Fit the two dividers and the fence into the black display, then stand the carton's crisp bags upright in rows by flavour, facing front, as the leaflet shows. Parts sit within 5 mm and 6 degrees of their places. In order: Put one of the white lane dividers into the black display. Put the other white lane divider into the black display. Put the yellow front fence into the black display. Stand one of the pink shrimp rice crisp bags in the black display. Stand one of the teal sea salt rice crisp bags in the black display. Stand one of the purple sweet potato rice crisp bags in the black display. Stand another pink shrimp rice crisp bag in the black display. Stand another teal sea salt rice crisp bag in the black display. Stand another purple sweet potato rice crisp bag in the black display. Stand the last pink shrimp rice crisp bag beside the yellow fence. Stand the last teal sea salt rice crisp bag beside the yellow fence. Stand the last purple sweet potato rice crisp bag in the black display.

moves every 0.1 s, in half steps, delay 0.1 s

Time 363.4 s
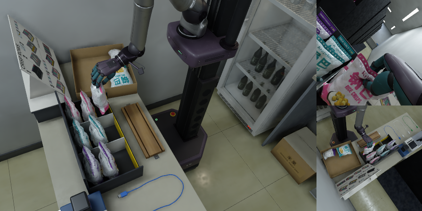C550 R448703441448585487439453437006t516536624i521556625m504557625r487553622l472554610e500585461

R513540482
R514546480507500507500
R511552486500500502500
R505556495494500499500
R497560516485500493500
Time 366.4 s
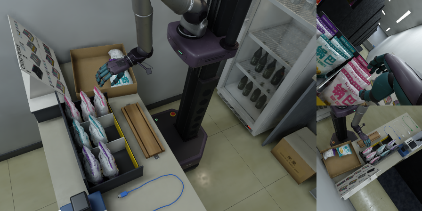C550 R456707447447583480439447442059t515510625i521584625m504584625r488585622l472587609e493593459

hold
hold
hold
hold
R506498532503506492500t500501500i500499500r500498500l500497500
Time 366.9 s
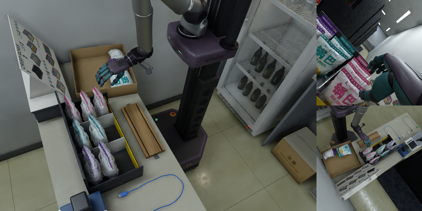C550 R456707447447583480439447442059t515510625i521584625m504584625r488585622l472587609e493593459

R513498561509512485500t500506500i500497500m500499500r500494500l500494500
R520498593512520478500t500505500i500495500m500495500r500495500l500495500
R525498608515524474500i500495500r500495500l500495500
R525500618515526472500t500504500i500495500m500495500r500495500l500495500
R525500618516526470500i500495500m500495500r500495500l500495500
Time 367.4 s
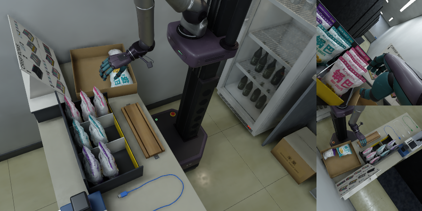C550 R459707460455589489428457445051t515514625i521580625m504580625r488579622l472581609e494588465

R523508620516526470500t500504500i500495500m500495500r500495500l500495500
R521516618518526471500t500509500i500495500m500490500r500495500l500495500
R520532615517524473500t500504500i500495500m500495500r500495500l500495500
R517548609515522474500t500505500i500495500m500495500r500495500l500495500
R514566600513520476500t500505500i500495500m500495500r500495500l500495500
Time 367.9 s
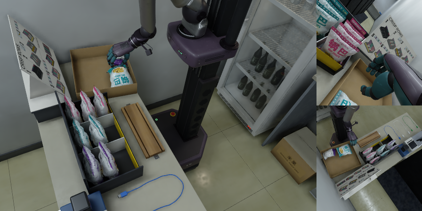C550 R464709483473596506413478456036t515521625i521573625m504572625r488572622l472573609e495581475

R510578591512518480500i500495500r500495500l500495500
R507586585511518482500t500505500i500495500m500495500r500495500l500496500
R504586576511516484500t500505500i500495500m500496500r500496500l500497500
R505572562508512487500t500504499i500499500m500499500e452574509
R506552546506508491500t500508498i500497499m500498499
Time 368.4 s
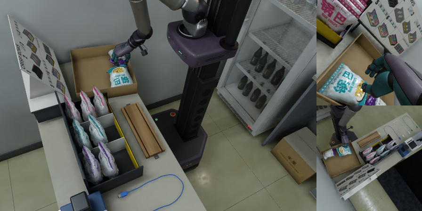C550 R467725504491598517405497468023t516527625i521565625m504565625r488565622l472566609e481595481

R504528525t500502500i500499500m500499500
Rt500505499i500497500m500498500
R501502504t500504499i500497500
R502500502t499498500i500499500m499500500
Ri500501500
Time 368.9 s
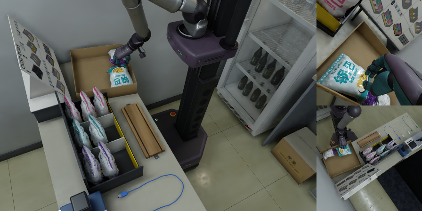C550 R468734511497598520404503472012t516535623i521561625m504562625r488563622l472565609e477602482

Rm500501500
R502516500t500498501
R502544502
R501566504500498500500
R501576504
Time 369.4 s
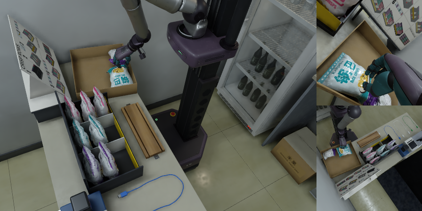C550 R468736511497598520404503472016t515531624i521562625m504563625r488563622l472565609e475605482

R496570499
R489554496
R477534490
R466516486
R459506482
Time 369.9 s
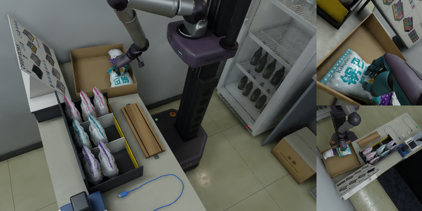C550 R466750511497598521404503471016t515531625i521562625m504563625r488563622l472565609e470619482

R455500480
R453498479
R451498479
R460486485i500501500
R479468492
